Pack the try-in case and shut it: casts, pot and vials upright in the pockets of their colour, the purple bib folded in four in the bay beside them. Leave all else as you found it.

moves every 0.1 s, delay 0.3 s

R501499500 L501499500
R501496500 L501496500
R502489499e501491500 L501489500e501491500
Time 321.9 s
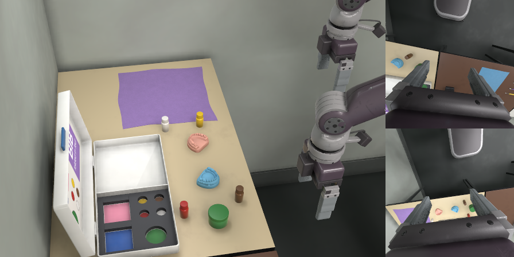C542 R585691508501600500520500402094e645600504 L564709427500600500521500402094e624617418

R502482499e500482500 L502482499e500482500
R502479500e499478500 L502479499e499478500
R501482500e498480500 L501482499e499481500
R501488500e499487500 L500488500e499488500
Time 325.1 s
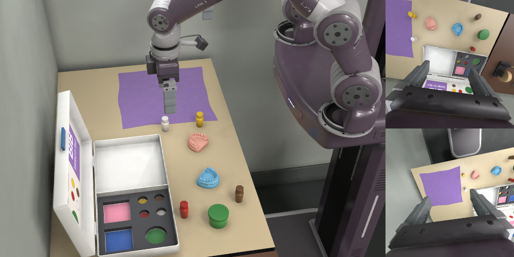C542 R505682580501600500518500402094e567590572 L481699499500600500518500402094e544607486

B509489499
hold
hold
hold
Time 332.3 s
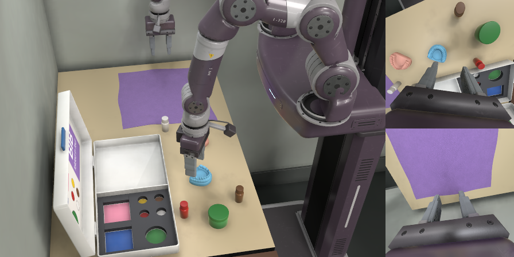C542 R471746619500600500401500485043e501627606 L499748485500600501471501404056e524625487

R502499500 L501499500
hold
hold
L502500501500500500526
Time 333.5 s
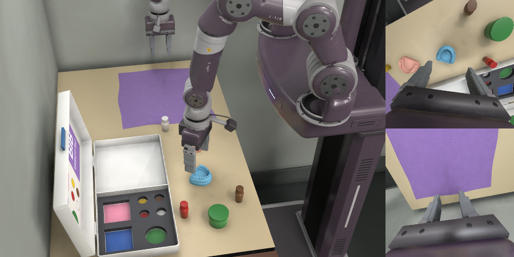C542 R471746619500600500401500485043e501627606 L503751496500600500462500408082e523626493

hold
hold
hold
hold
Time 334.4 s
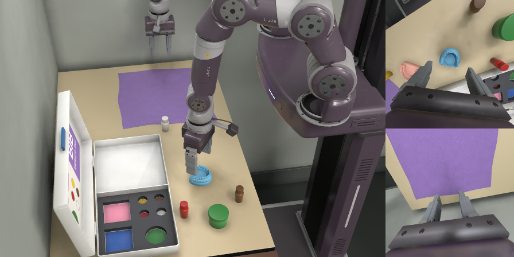C542 R471746619500600500401500485043e501627606 L504756498500600500458500409082e521630495

L501513499
hold
hold
L501499500500500500474
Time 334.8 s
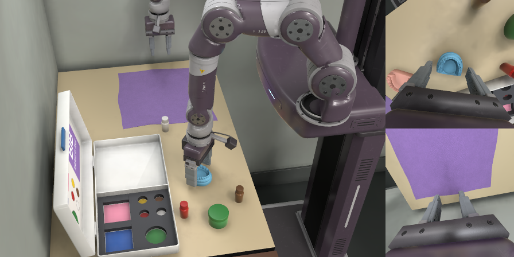C542 R471746619500600500401500485043e501627606 L504768498501600500457500410082e516640496

hold
hold
hold
L501497499
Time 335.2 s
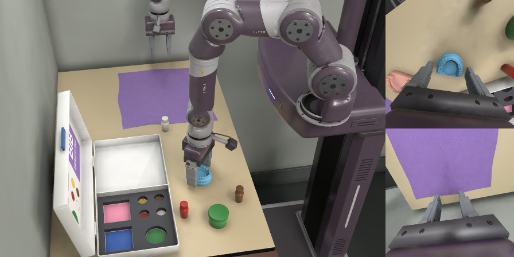C542 R471746619500600500401500485043e501627606 L504768498500600500457500410063e516641496

Re501500500 L501485499500498500500e499486500
Re501501500 L501471499500495500500e500472499
Re501501500 L498459495500493500500e507463495
L492456489500492500500
L482468478500491500500
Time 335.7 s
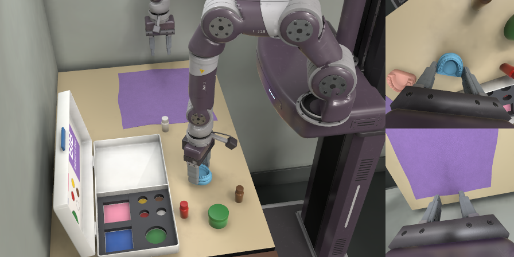C542 R471746619500600500401500485043e502627606 L504765498500600500458500409061e516638496

L472484467500490500500
L466494462500491500500
L464498461499491500500
L464499460499491500500
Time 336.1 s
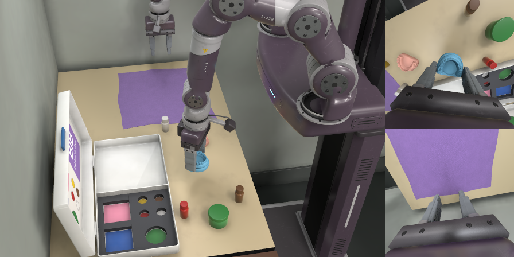C542 R471746619500600500401500485043e502627606 L500749493500600500469500405061e520625492

L465499460499491501500
L465499461499491501500
L465499461500491501500
L465499460500490501500
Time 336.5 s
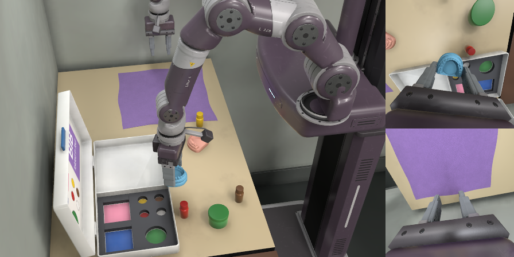C542 R471746619500600500401500485043e502627606 L485748477501600500482501402061e516628480

L465499460499490501500
L465499461499491500500
L466501462499491501500
L470512467499491501500
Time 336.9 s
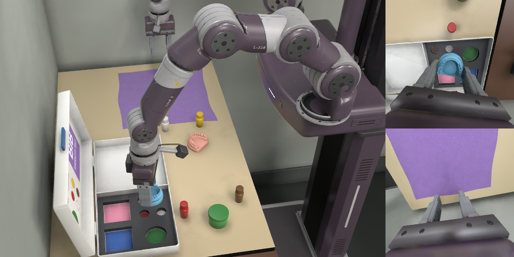C542 R471746619500600500401500485043e502627606 L470748460500600501496501400061e512635471

L477523474500491501500
L487528485500493501500
L496527494499494501500
L500516500
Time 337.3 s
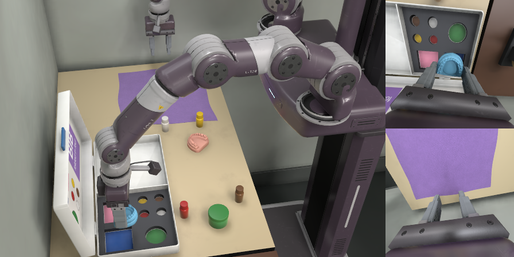C542 R471746619500600500401500485043e502627606 L455750445500600500509500400061e507649463

L501505501
hold
hold
hold
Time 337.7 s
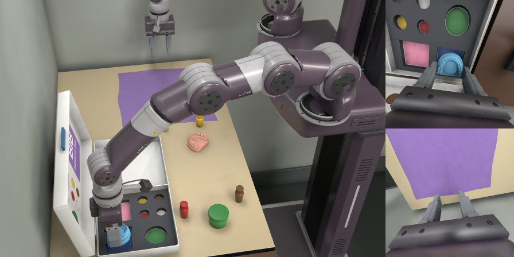C542 R471746618500600500401500485043e502627606 L452761441500600500518500402061e505662461

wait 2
L500503501
L500507502
L500509501
L500508500
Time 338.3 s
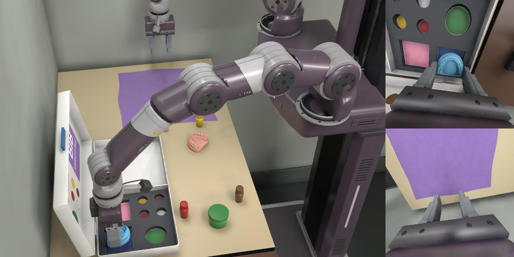C542 R471746619500600500401500485043e502627606 L452761441500600500518500402061e505662461

L501509500
L501509500
hold
hold
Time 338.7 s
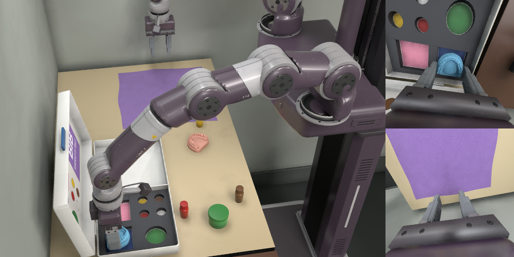C542 R471746619500600500401500485043e502627606 L451765441500600500518500402061e504666461

hold
L502500500500500500510
hold
L501499500
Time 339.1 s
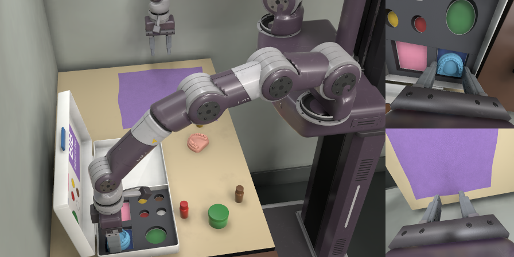C542 R471746619500600500401500485043e502627606 L451767441500600500518500402061e504668461

hold
L501490500
L501476500
L504464505500501500500
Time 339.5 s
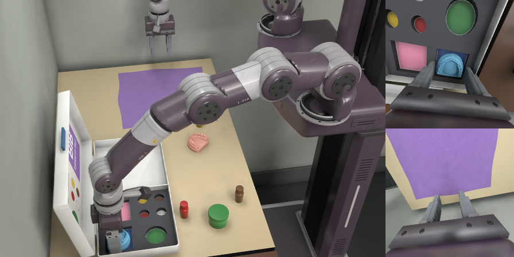C542 R471746619500600500401500485043e502627606 L451767441500600500518500402071e504669461

L511459515500503500500
L518468528501506500500
L524484540501509500500
L528496547500512499500
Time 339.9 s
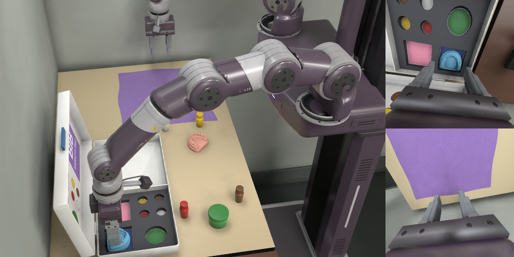C542 R471746618500600500401500485043e502627606 L452757443499600499517500401071e505660462

L530499549500513499500
L530500549501512499500
L530500548501512499500
L530500548501512499500
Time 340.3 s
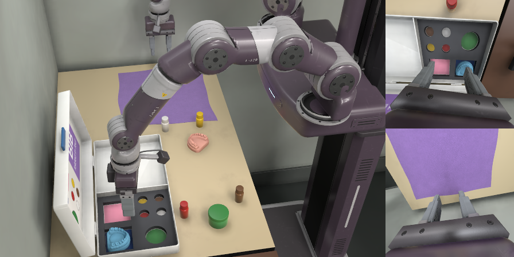C542 R471746619500600500401500485043e502627606 L462750460499600499502499400071e508642470

L529500548501513499500
L530500549501513499500
L530500549501512500500
L530500549501512500500
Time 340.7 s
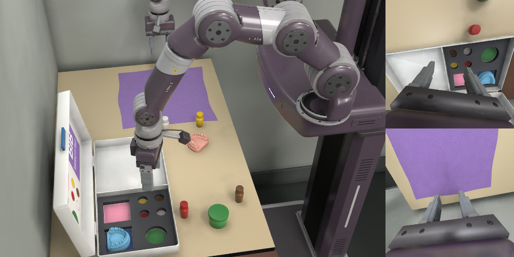C542 R471746619500600500401500485043e502627606 L474750481499600500485500401071e511634482

L530500548501512499500
L530501548500513499500
L530500548500513499500
L530500549501512500500
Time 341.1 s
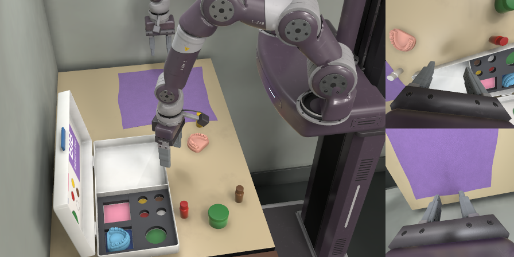C542 R471746619500600500401500485043e502627606 L486750501499600500467500406071e515630495

L530501548501512500500
L525506540501511499500
L517515526501509499500
L509517513501506499500
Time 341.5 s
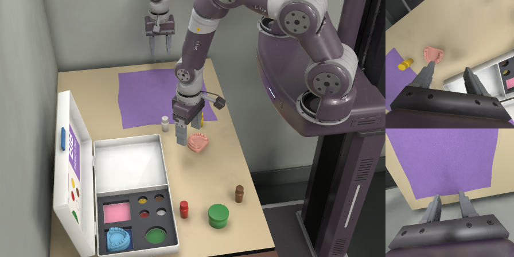C542 R471746619500600500401500485043e502627606 L498750522499600499450499413071e521628510

L504510504501503500500
L502502501501501500500
hold
hold
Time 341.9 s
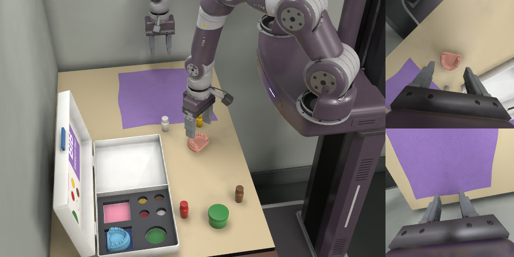C542 R471746619500600500401500485043e502627606 L504756532500600499441500419071e523631520

hold
hold
hold
L501513497500500500511
L501526495
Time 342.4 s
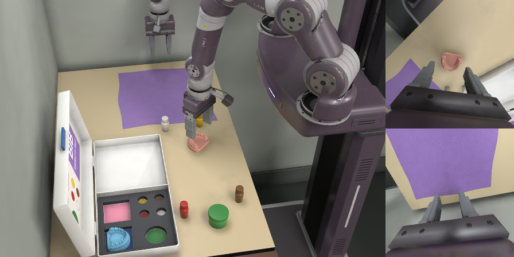C542 R471746619500600500401500485043e502627606 L504756532500600500441500420071e523632521

L501529495
L502524497
L502513499
L501504500
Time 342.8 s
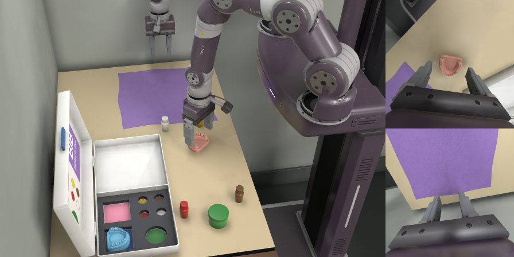C542 R471746619500600500401500485043e502627606 L504763531501600500441500420082e521637521

hold
L501499499
hold
hold
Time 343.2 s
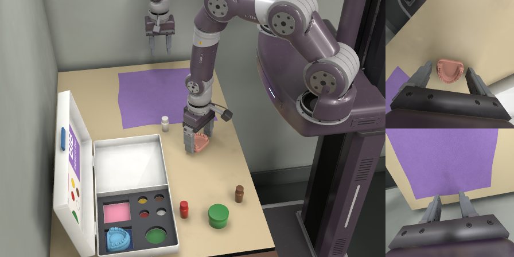C542 R471746619500600500401500485043e502627606 L504768531500600500441500420082e519643522

L501499499500500501474
hold
hold
L501500500
L501491500501498500500
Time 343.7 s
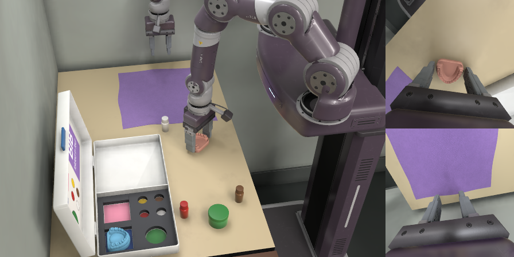C542 R471746619500600500401500485043e502627606 L504768530500600500441500420062e519643522

L501476500501495500500
L498462496500492500500
L493455489500489500500
L485462478500488499500
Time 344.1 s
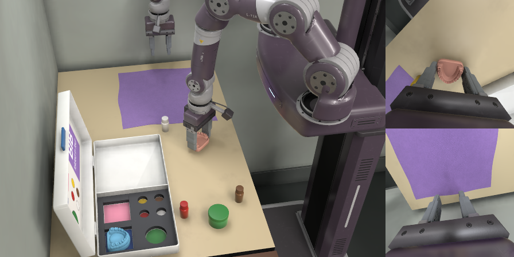C542 R471746619500600500401500485043e502627606 L504766531500600501442500418061e519641522

L474479466500488499500
L467493457499488500500
L465498454499488501500
L465499454499488501500
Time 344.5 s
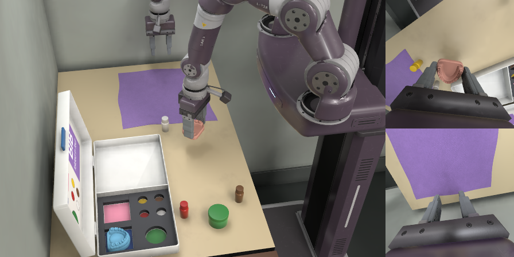C542 R471746619500600500401500485043e502627606 L499750524500600501456501410061e523628515

L466499455499488501500
L466499455499488501500
L465499454499488501500
L466499454499488500500
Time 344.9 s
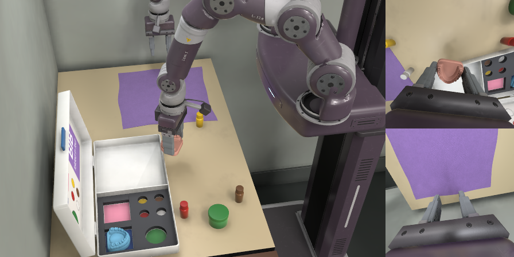C542 R471746619500600500401500485043e502627606 L484749506500600501472501404061e517629501

L466499454499488500500
L465499454499488501500
L466499454500488501500
L468505457500488501500
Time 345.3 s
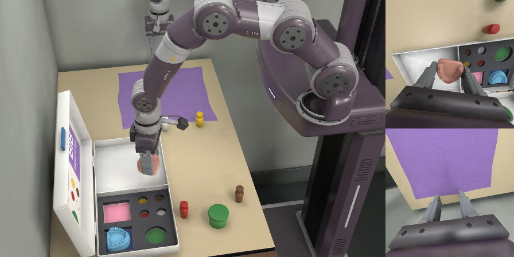C542 R471746619500600500401500485043e502627606 L470749487500600500489501401061e511634489

L472516463499488501500
L480525473499489501500
L491529487499491501500
L499523496499494501500
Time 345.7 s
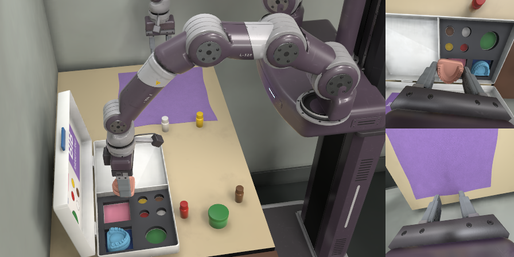C542 R471746619500600500401500485043e502627606 L455751469500600501507501400061e506643478

L501511499
L501502499
hold
hold
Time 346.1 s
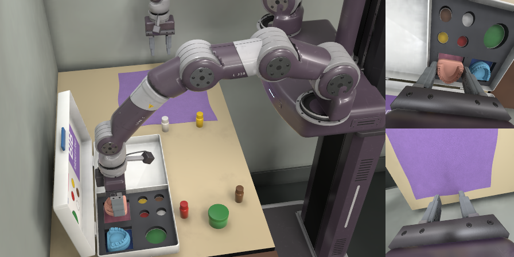C542 R471746619500600500401500485043e502627606 L452761464500600500518500402061e503656474

hold
L501499500
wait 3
L502503500
L502506500
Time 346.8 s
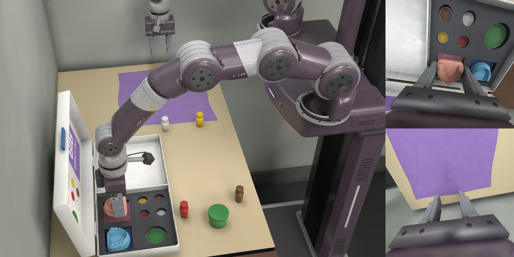C542 R471746619500600500401500485043e502627606 L452762464500600500518500402061e503657474

L502508500
L501508500
L501508500
L501507500
L501504499
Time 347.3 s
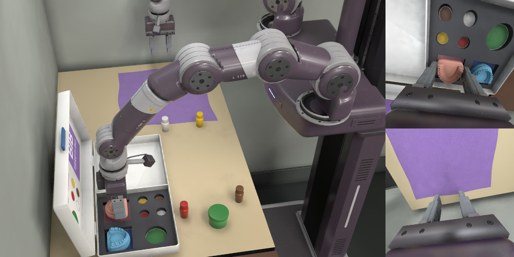C542 R471746619500600500401500485043e502627606 L452764464500600500518500402061e502659474

hold
hold
L501499500
L501499500500500500510
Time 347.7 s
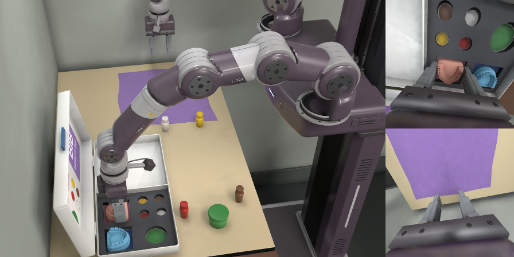C542 R471746619500600500401500485043e502627606 L452767464500600500518500402061e502662474

hold
hold
hold
L501498500
L501487500
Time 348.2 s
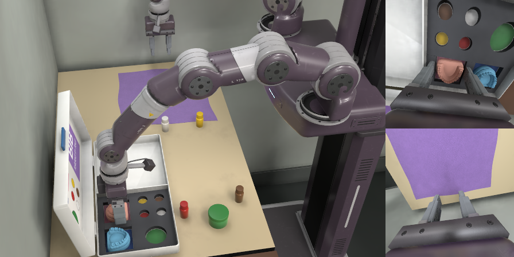C542 R471746619500600500401500485043e502627606 L452767464500600500518500402071e502662474

L502473499
L509462499
L519459499
L533471498
L546487496
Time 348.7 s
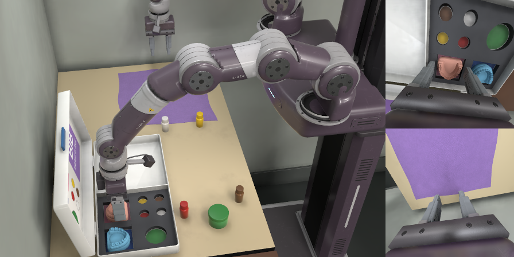C542 R471746619500600500401500485043e502627606 L452762464499600500518500402071e503657474

L553497496
L555499496
L555500496
L555500496
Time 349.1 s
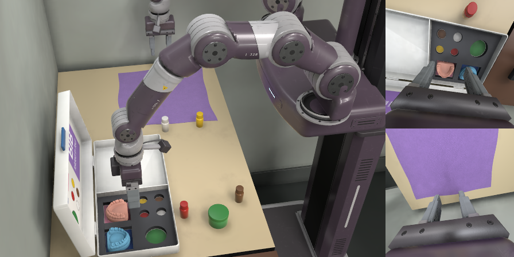C542 R471746619500600500401500485043e502627606 L464750464499600500518500402071e510639473

L555500496501500499500
L555500496
L554501496
L553502496
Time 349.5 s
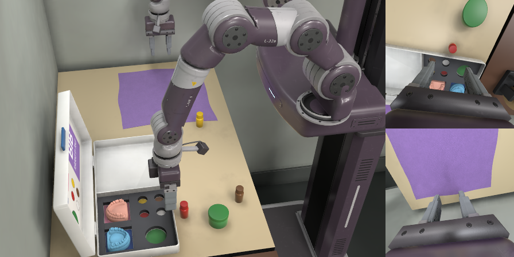C542 R471746619500600500401500485043e502627606 L487750462499600500518500402071e518630471

L541509497
L524518498
L511516499
hold
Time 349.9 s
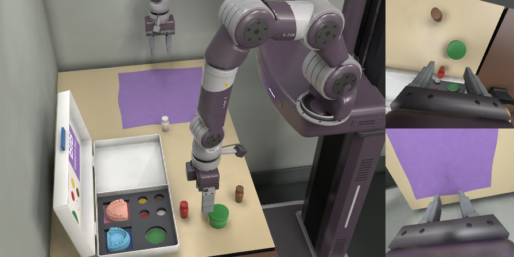C542 R471746619500600500401500485043e502627606 L510750461499600500518500402071e526625467

hold
hold
hold
hold
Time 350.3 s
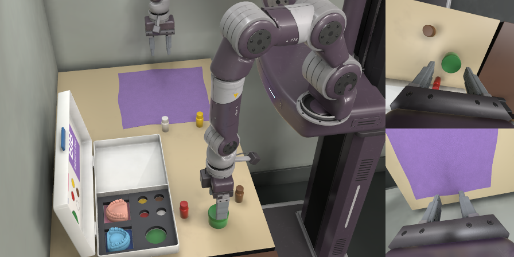C542 R471746618500600500401500485043e502627606 L516756460500600500518500402071e526629465

hold
L502510498
L503521497
L502523497
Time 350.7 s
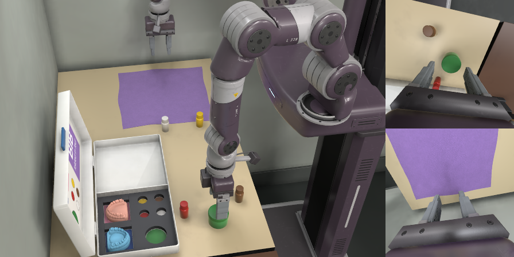C542 R471746619500600500401500485043e502627606 L516756460500600500518500402071e526629464

L501519499
L501511500
hold
hold
